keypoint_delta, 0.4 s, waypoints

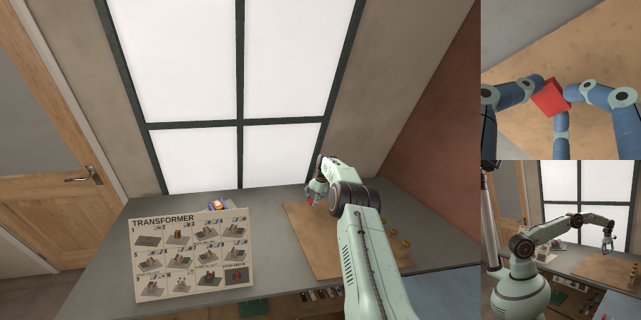R 410 669 637, 1 100 0, 62 -1 -79, 30, tips 0 -28 146, 10 6 140, -25 15 146. Base. Camera 734, 0 53 84, 100 0 0

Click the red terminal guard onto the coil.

R500500500509501488491501512t500515494i499500500m513482493 B500519500
